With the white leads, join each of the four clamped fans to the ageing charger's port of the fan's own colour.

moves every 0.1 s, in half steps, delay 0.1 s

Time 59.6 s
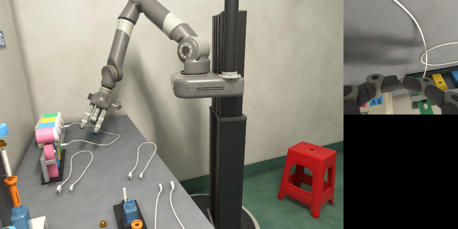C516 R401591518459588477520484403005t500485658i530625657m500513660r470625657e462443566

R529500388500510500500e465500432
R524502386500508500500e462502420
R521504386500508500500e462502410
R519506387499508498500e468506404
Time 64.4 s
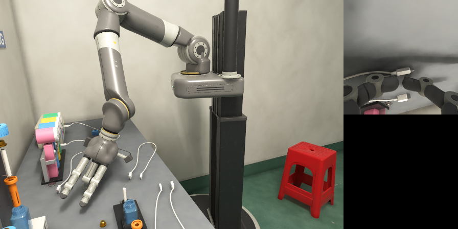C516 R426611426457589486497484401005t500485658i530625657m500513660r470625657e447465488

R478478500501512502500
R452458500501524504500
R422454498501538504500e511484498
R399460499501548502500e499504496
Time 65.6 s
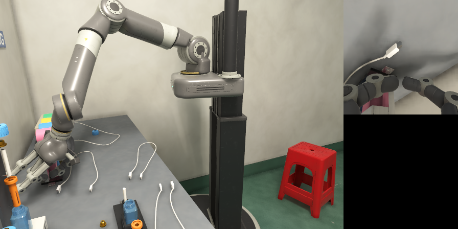C516 R393603426456590510448484416005t500485658i530625657m500513660r470625657e445471487

R500516500
R501530502
R499534503
R499532503
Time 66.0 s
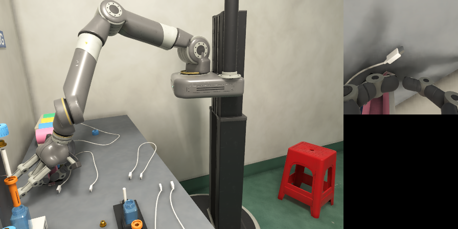C516 R393608427456589510449484416005t500485658i530625657m500513660r470625657e444475485

R502532503
R503530501
R513518498
R527506497
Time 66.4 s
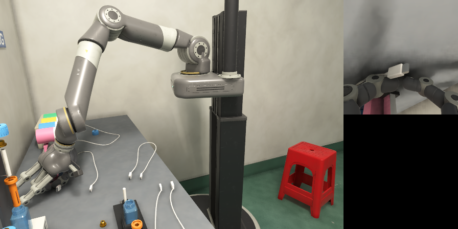C516 R394613427456589510449484416004t500486657i530625657m500513660r470625657e444478484

R540504495t500499501
R551504493
R553504494t500497502
R553504494
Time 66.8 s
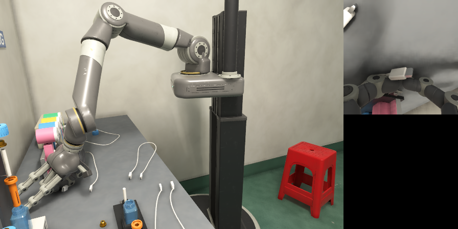C516 R403613426456589509449484416003t500487657i530625657m500513660r470625657e446475481

R553504494
R549502494t500496502
R529492497
R506480501t500496502
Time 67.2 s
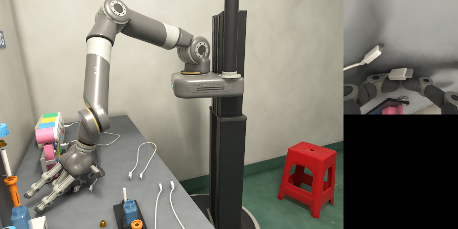C516 R412613425456589509449484416005t500485658i530625657m500513660r470625657e449472478

R496482501
Rt500501500
hold
Rt500502499
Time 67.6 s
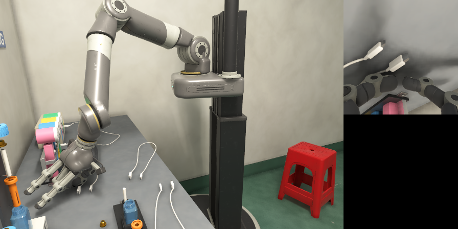C516 R412611425456589509449484416006t500484658i530625657m500513660r470625657e449471479

R502498503500498500500
R517488508500480500500
R530476514500458500500
R531474515501448502500e497458543
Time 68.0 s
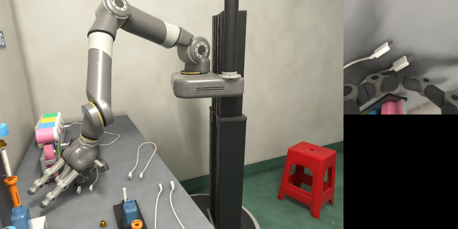C516 R415608426455589502463484408005t500485658i530625657m500513660r470625657e450466482

R526480514501444502500
R519486511501442502500
R518486510501442502500
R515488509501442502500e486484555
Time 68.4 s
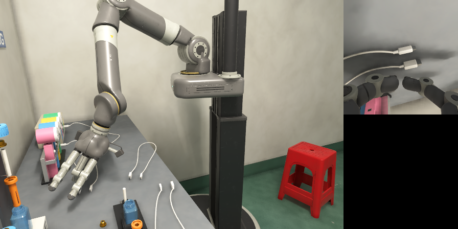C516 R420604428457589484506485401005t500485658i530625657m500513660r470625657e448459492

R510490508501442502500e483490559
R507490507501442502500e485490558
R509490506500440500500e489490553
R506494506498440501500
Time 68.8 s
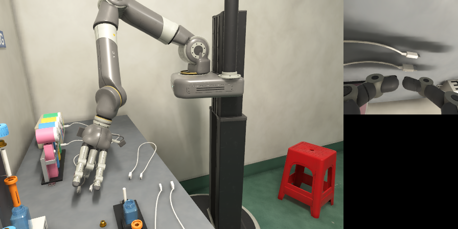C516 R423602429467588467550486414005t500485658i530625657m500513660r470625657e445457504

R503496505500442500500
R501496502502444499500
R499494498502442499500e508486502
R497496499503442498500
